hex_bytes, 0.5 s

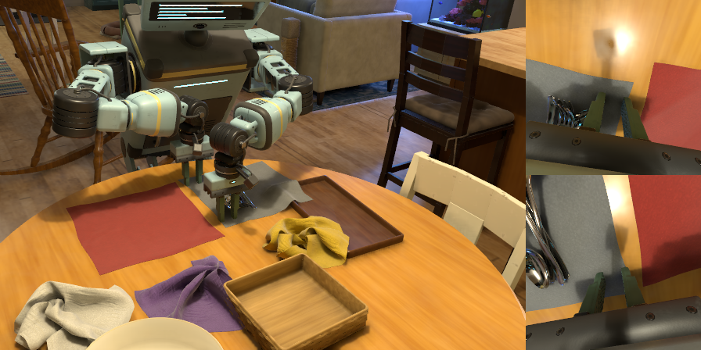R -164 704 1289, 0 100 0, -86 0 -51, 26. L -55 704 1111, 0 100 0, -87 0 -50, 26. Base. Camera 717, 2 47 88, 100 -5 0

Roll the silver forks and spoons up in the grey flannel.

7F77E17FA7F0805800D138047DA8007F8804801D46800800800
